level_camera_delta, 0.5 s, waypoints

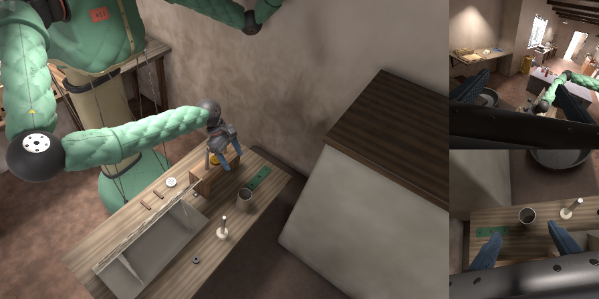R 82 817 648, 48 82 -31, -55 -1 -84, 77. L 293 229 1036, -22 7 -97, -98 0 22, 110. Camera 1084, 5 76 65, 100 -6 0

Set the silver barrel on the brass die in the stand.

R548635463500496498504 L500500500500500500500
